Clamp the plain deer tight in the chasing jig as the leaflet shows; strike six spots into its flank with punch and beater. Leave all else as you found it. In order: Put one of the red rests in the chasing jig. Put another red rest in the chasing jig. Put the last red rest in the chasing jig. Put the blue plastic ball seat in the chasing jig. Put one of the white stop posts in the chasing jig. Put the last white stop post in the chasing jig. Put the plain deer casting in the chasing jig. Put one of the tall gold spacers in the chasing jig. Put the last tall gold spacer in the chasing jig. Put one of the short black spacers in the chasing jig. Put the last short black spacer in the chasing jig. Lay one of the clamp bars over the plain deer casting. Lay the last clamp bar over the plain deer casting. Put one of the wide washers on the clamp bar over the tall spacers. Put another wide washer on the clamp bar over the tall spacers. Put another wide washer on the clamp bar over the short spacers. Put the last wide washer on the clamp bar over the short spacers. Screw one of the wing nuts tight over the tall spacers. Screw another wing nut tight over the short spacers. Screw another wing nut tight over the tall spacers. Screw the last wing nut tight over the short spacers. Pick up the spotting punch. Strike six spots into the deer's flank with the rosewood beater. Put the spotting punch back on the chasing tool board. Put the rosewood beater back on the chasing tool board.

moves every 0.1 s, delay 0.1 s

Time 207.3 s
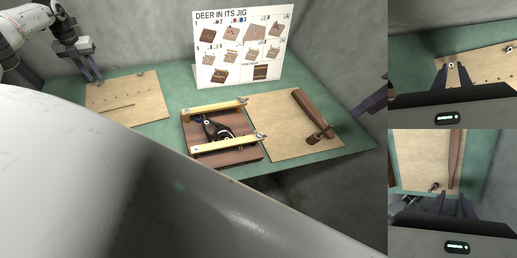C559 R632598323500600500598500518044e610522252 L387624391500600500597500524031e400542319 E528559

hold
hold
L498507497500499500500
L496514494
L497518495500499500500
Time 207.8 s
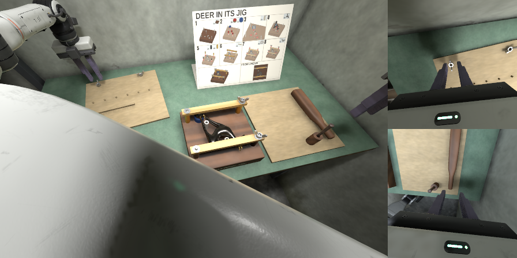C559 R632598323500600500598500518044e610522252 L386626390500600500597500525031e399543318 E528559

L499518498
L500511500
hold
hold
L500500500500500500469
hold
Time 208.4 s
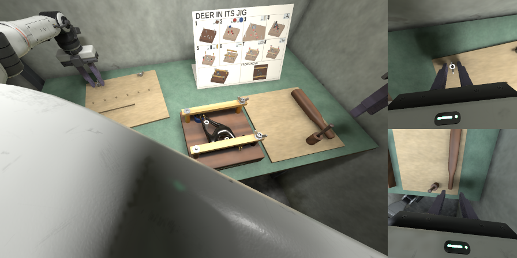C559 R632598323500600500598500518044e610522252 L386632390500600500597500525031e400546318 E528559

hold
hold
hold
hold
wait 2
L503490498
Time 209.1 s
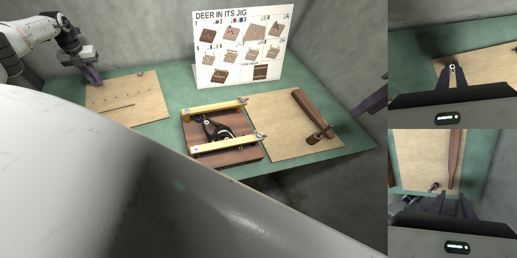C559 R632598323500600500598500518044e610522252 L386632390500600500597500525016e400546318 E528559

L509481495
L521480488500501500500
L534485480499502500500
L544487474499503499500
L551487471500503499500
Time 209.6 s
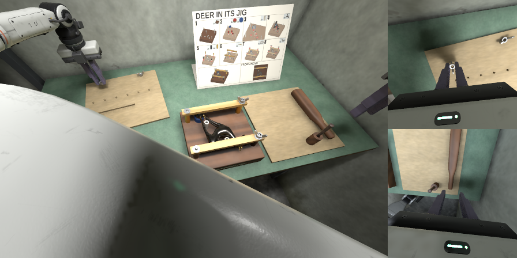C559 R632598323500600500598500518044e610522252 L400623382499600500597501523016e389539309 E528559

L553486470500503499500
L554486469499503499500
L554486469498503499500
L554486469499503499500
L554486469499503499500
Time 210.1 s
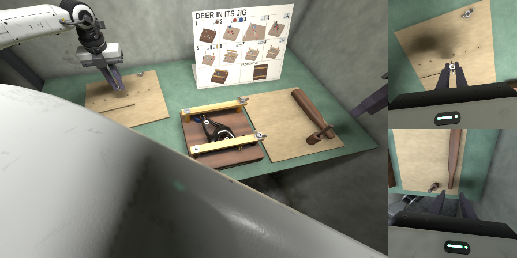C559 R632598323500600500598500518044e610522252 L429616365500600501598500517016e385537305 E528559

L553486470499503500500
L554487470499503500500e512498515
L554487470499504499500
L553486469499504499500
L553486469499503500500
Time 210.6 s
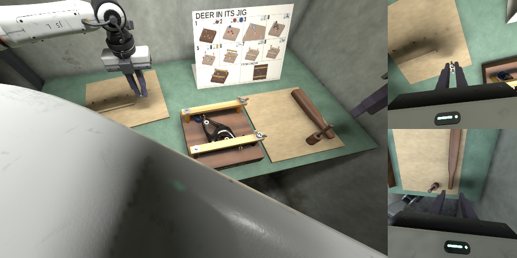C559 R632598323500600500598500518044e610522252 L458608349500600500599500511016e392537313 E528559

L553486470499503500500
L553487470499503499500
L551489470500503499500
L549491472500502500500e540496523
L539497478500502500500e534499517
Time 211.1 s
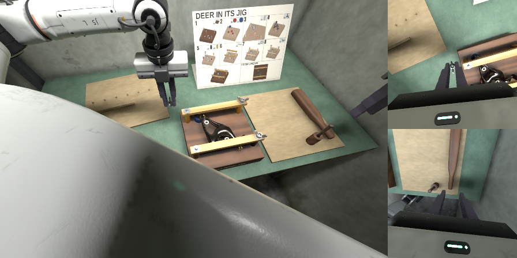C559 R632598323500600500598500518044e610522252 L486602333499600500600501506016e411537326 E528559

L525504486e523502510
L512506493
L504503498
hold
hold
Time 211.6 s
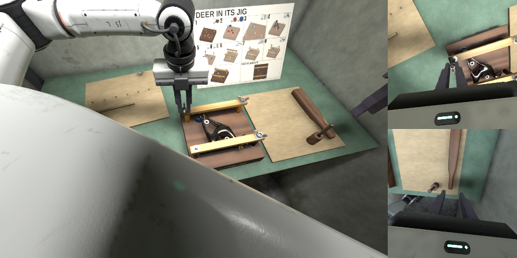C559 R632597323500600500598500518044e610522252 L493602329500600500600500505016e418537329 E528559

hold
hold
L503501507
L506502514
L505503512
L502504505
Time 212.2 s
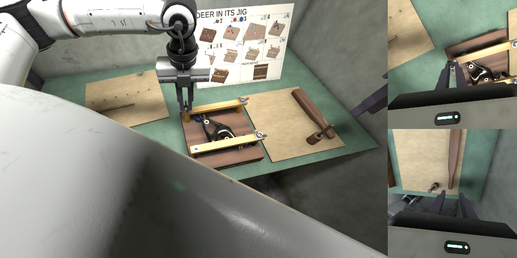C559 R632597323500600500598500518044e610522251 L494603333500600500600500505016e420537329 E528559

L501505501
L500506500500504500500
L500504500500521500500
L500503500500539500500
L500503500500548500500
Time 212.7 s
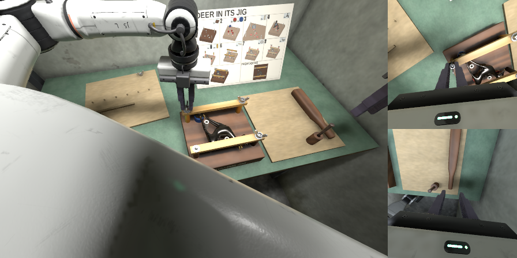C559 R632597323500600500598500518044e610522252 L495605333500600500597500475016e420538330 E528559

L499503500500550500500
L499503501500550500500
L498503501500550500500e500496500
L498503500500550500500
L498503500500550501500
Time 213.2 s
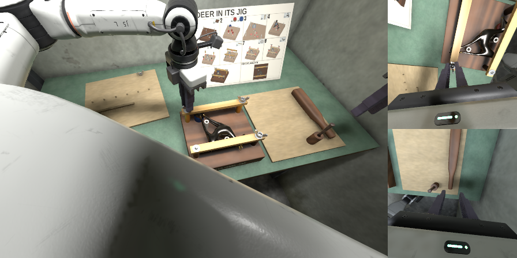C559 R632596323500600500598500518044e610522252 L495604333501600500538500407016e419536330 E528559

L498503500500550501500
L498504500500550501500
L497504499500550501500
L497504499500550501500e501497500
L497504499500550501500
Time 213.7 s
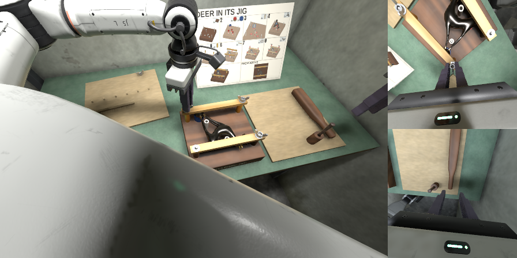C559 R632597323500600500598500518044e610522252 L495605333501600500448500415016e420537330 E528559

L498504500500547501500
L498503500500530501500
hold
L498503500500502500500
hold
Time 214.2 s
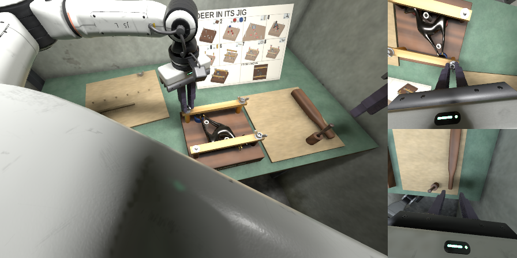C559 R632597323500600500598500518044e610522252 L495605333501600500416501446016e420537330 E528559

hold
L500500500500500500500
hold
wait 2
L500500500500500500524
hold
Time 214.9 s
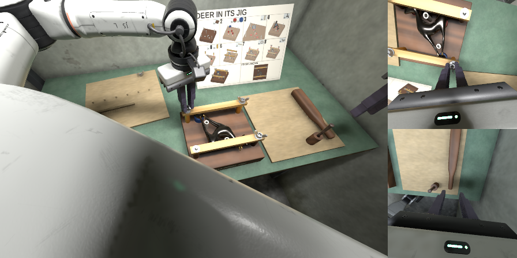C559 R632597323500600500598500518044e610522252 L495605333501600500416501446016e419537330 E528559

hold
hold
hold
L502500502
L503500505500499501500
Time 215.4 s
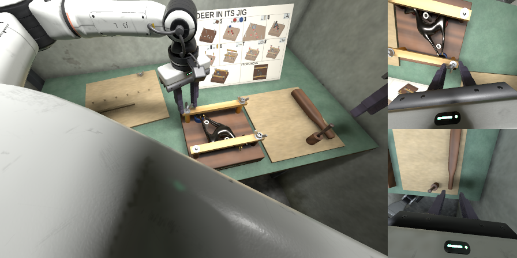C559 R632597323500600500598500518044e610522252 L496605333501600500416501446040e420537330 E528559

L498501511499493501500
L492501518499486501500
L497500522500482500500
L508500522501481500500
L515500512501480500500
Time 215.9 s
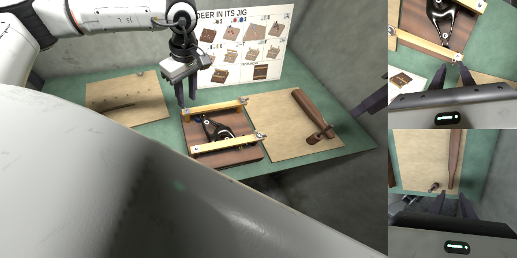C559 R632597323500600500598500518044e610522252 L496605343500600500432500427040e422537330 E528559

L517500500500480500500
L516500492500481500500
L514500489500481500500
L505500484501481500500
L494500480501481500500
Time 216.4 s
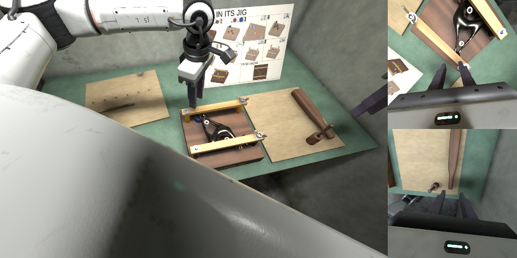C559 R632598323500600500598500518044e610522251 L503605338499600500463500407040e428538332 E528559

L483501485500480499500
L476501495499480499500
L473500502499481500500
L474500504500481501500
L480501511500481501500
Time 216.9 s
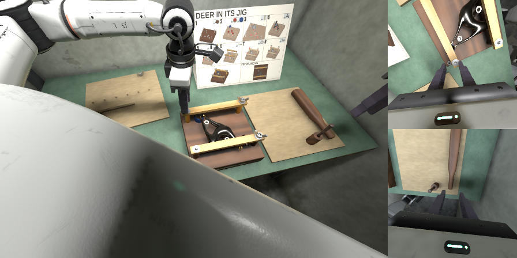C559 R632597323500600500598500518044e610522252 L491605336500600500500500400040e416538328 E528559

L488501520500481500500e493496497
L501500520500480500500
L511500513500480500500
L517500507500481500500
L518500504500481500500
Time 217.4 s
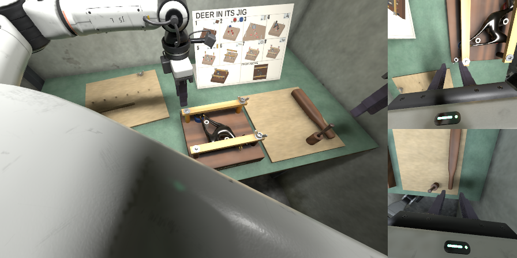C559 R632597323500600500598500518044e610522252 L492606343500600500536500407040e418537329 E528559

L516500494500481500500
L511500483500481500500
L500500478501481500500
L489500478500481500500
L482500480500480500500
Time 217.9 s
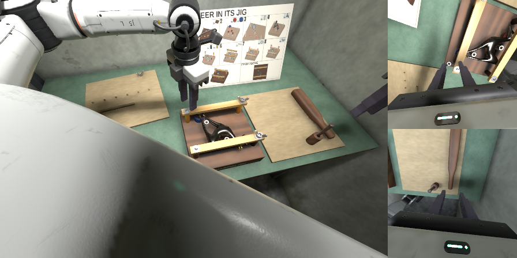C559 R632597323500600500598500518044e610522252 L494606336500600500567500426040e419538329 E528559

L480501482500480500500
L478501492499481500500
L477500504499481500500
L485500512500481500500
L497500516500481501500
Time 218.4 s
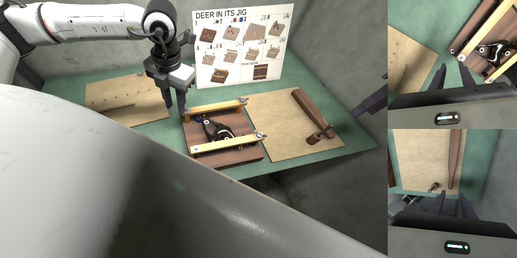C559 R632597323500600500598500518044e610522252 L484606334501600500589500455040e409538325 E528559

L505500518500480501500
L509500517500480500500e509496505
L515501508500481500500e515499507
L521500498500481500500e518501508
L517500486500481500500
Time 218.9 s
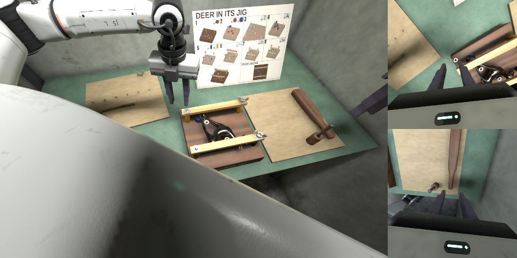C559 R632597323500600500598500518044e610522252 L490606339500600499600500491040e416538328 E528559

L509500478500481500500
L503500474500481500500
L501500474500480500500
L493500478500480500500
L483501484500481500500
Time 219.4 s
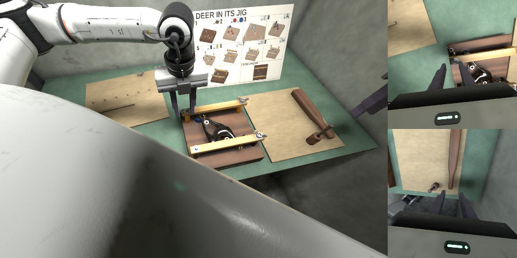C559 R632598323500600500598500518044e610522252 L492606326500600500596500528040e416539328 E528559

L481501496500481500500
L486500508499480500500
L490500515499480500500
L492500517500481500500
L502500516500481500500
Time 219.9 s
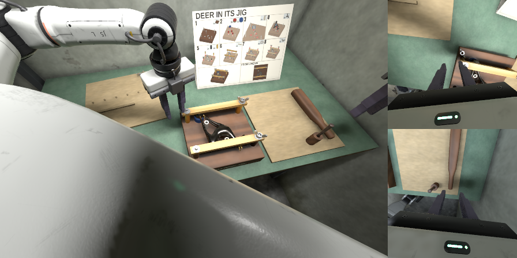C559 R632598323500600500598500518044e610522252 L484606330500600500580500561040e409539325 E528559

L515500515500481501500
L522501506500481501500
L523500494500481500500e521499509
L516500494501487500500
L509500501501495500460
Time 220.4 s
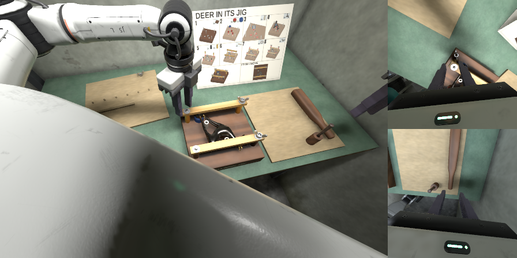C559 R632597323500600500598500518044e610522252 L494606332500600500555500583040e419539329 E528559

L504501504
hold
hold
L500500500
hold
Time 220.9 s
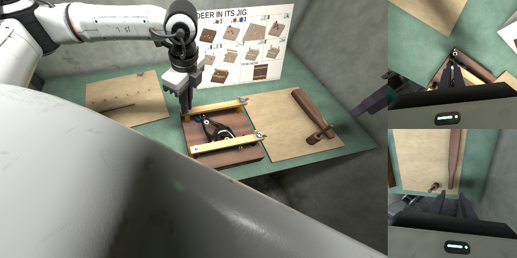C559 R632597323500600500598500518044e610522252 L494607333499600500555501584007e420540330 E528559

hold
hold
L500500500500500500500
hold
hold
hold
L500500500500500500531
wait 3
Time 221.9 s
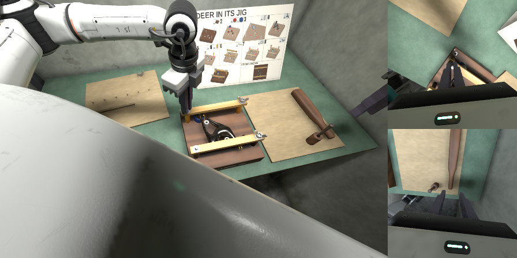C559 R632597323500600500598500518044e610522252 L494607332499600500555501584030e420540329 E528559

hold
hold
L500499501
L501493502
L500488504500504499500
L498491505500515499500
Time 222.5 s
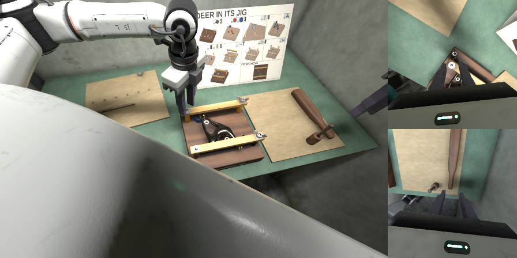C559 R632597323500600500598500518044e610522252 L494604333500600500557500582038e419539329 E528559

L496496508501527500500
L496499510501535500500
L495500511500538500500
L495501510500535500500
L497503508500528499500
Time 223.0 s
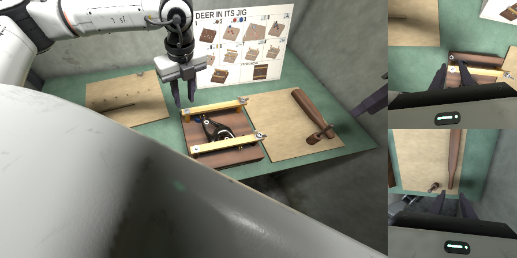C559 R632597323500600500598500518044e610522252 L492603338500600500594500535038e417538329 E528559

L498509505500516499500
L499512502
L500509501
L500503500
hold
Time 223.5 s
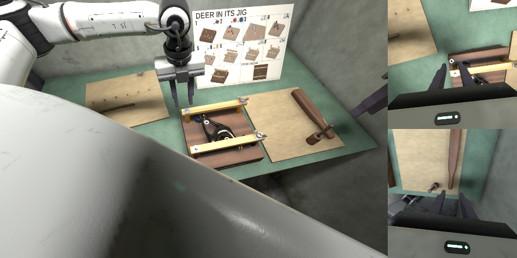C559 R632597323500600500598500518044e610522252 L492607340501600500598499522038e417540328 E528559

hold
L499510499
L498520498
L498526499
L499527500e500508499
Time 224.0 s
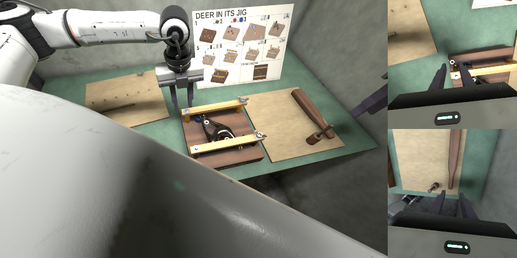C559 R632597323500600500598500518044e610522252 L491614339501600500598499522038e416543328 E528559

L500526500e502505500
L500520500e503506500
L500511500
L500504500
hold
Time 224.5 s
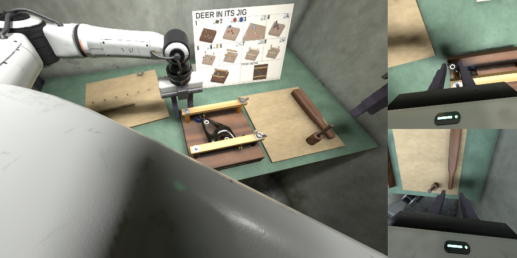C559 R632597323500600500598500518044e610522252 L491623339501600500598499522038e417545328 E528559

L500500500500500500462
hold
hold
hold
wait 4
L499490503
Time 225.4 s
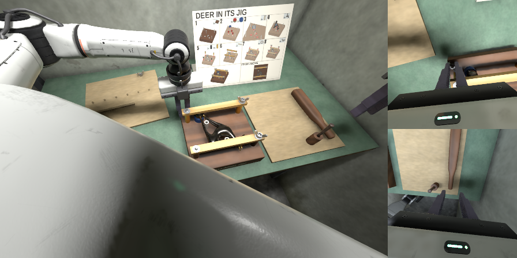C559 R632597323500600500598500518044e610522252 L491623339501600500598499522016e417545328 E528559

L499478505
L499468504
L500464501
L500464498500501501500
L501468493500503501500
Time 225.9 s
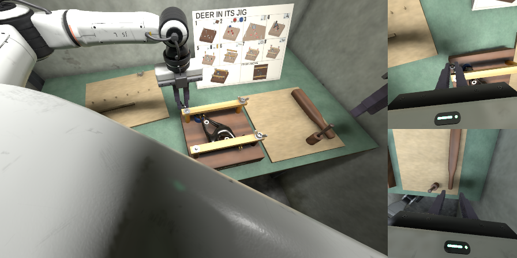C559 R632597323500600500598500518044e610522252 L491608341501600500598499522016e416539328 E528559

L504481483500507500500
L505494474500511500500
L505502476500511501500
L504505483500507501500
L502505491499504500500
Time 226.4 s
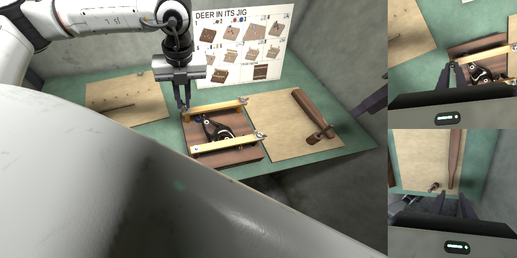C559 R632597323500600500598500518044e610522252 L493602331500600501600500507016e418538329 E528559

hold
hold
hold
L503501506
L506502510
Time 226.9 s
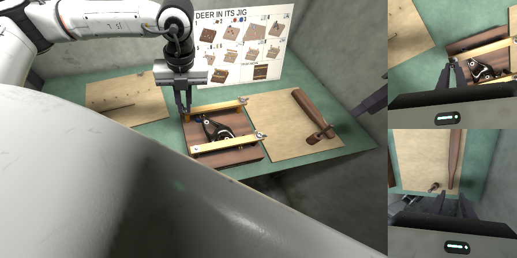C559 R632597323500600500598500518044e610522252 L493603329500600500600500504016e418539329 E528559

L505503508
L502503504501500500500
L501505501
L500506500500503500500
L500504500500520500500e500498500
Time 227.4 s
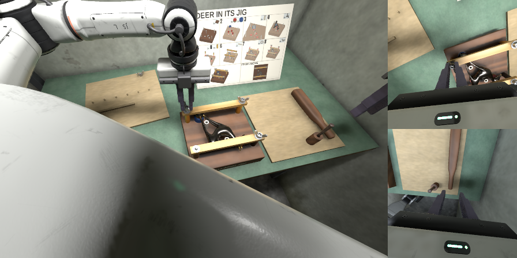C559 R632597323500600500598500518044e610522252 L495605332500600500600500504016e420540329 E528559

L500501500500539500500e499497500
L500501500500548500500
L500500500500549500500
L500500500500550500500
L500500500500550500500e500496500
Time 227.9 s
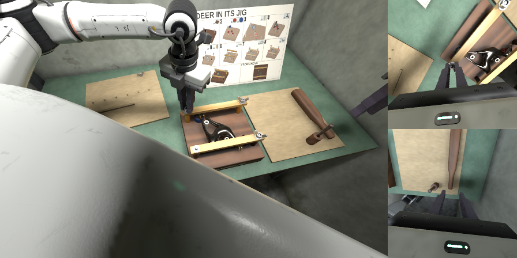C559 R632598323500600500598500518044e610522252 L495606332500600500575500434016e420539329 E528559

L500501500500549500500
L500501500500549500500
L500501500500550500500
L500501500501550500500
L500501500501550500500
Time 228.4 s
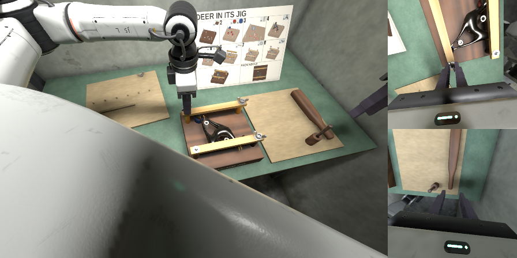C559 R632599323500600500598500518044e610523252 L495607332500600500491500400016e420539329 E528559

L500500500500550501500
L500500500500549501500
L500500500500546500500e499497500
L500500500500529500500
hold
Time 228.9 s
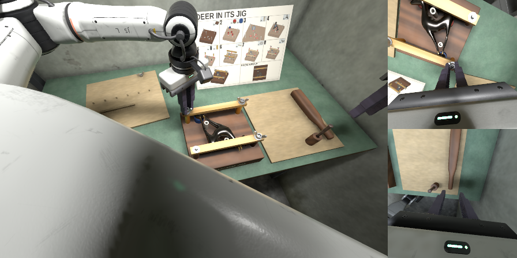C559 R632598323500600500598500518044e610523252 L495607332500600500418500443016e420538330 E528559

L500500500500502500500
hold
hold
L500500500500500500524
hold
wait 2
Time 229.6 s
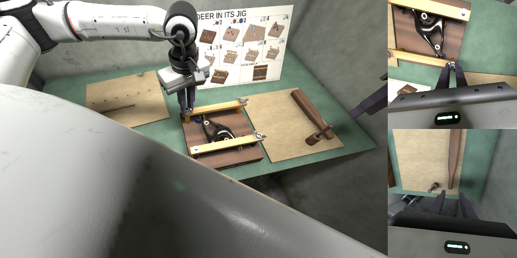C559 R632598323500600500598500518044e610523252 L495607332500600500416500446016e420538330 E528559

hold
hold
hold
L503499502
L505498506500499500500
L498498514500492500500
